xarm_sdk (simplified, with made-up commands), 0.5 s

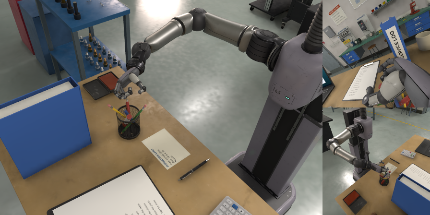R 571 -269 185, 23 95 -23, 96 -26 -11, 26, tips 13 12 91, 13 65 91, 5 37 61, -8 34 54. Camera 944 318 844, -45 -54 -71, -79 62 3
arm.set_servo_cartesian([570.5, -269.2, 185.4, -153.6, -75.1, 49.3])
arm.set_gripper_position(275)
arm.move_thumb(13.0, 12.4, 91.1)
arm.move_index(13.3, 65.4, 91.1)
arm.move_middle(5.0, 36.7, 60.6)
arm.move_ring(-8.5, 34.1, 53.6)

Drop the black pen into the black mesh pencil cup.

arm.set_servo_cartesian([583.6, -257.0, 212.0, -151.1, -63.5, 47.1])
arm.set_gripper_position(272)
arm.move_thumb(12.9, 12.1, 91.0)
arm.move_index(13.2, 65.6, 91.0)
arm.move_middle(4.7, 36.2, 61.9)
arm.move_ring(-8.5, 34.1, 55.8)
